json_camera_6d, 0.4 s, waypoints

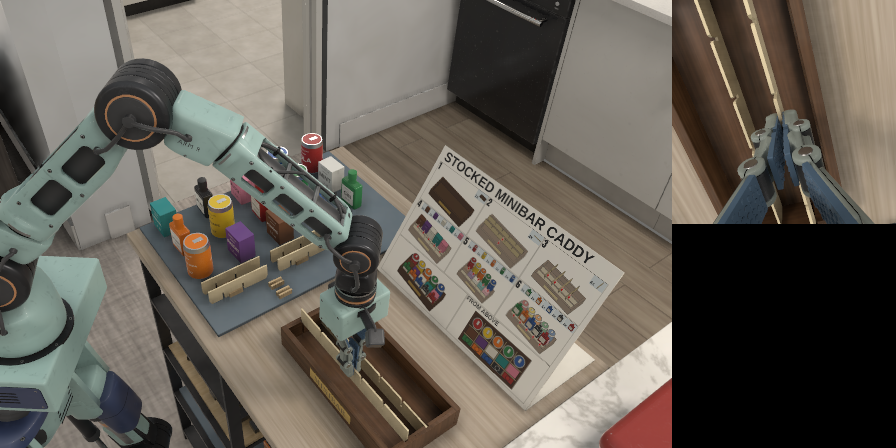R 25 238 1144, -2 74 67, -81 38 -44, 2. Base. Camera 1909, 2 -74 -67
{"arm": {"position": [0.025, 0.238, 1.144], "rotation": [0.582, 0.558, -0.592, -0.813, 0.378, -0.443], "gripper": 0.002}, "base": [0.000, 0.000, 0.000]}

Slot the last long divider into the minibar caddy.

{"arm": {"position": [0.024, 0.260, 1.164], "rotation": [0.582, 0.558, -0.592, -0.813, 0.379, -0.442], "gripper": 0.000}, "base": [0.000, 0.000, 0.000]}
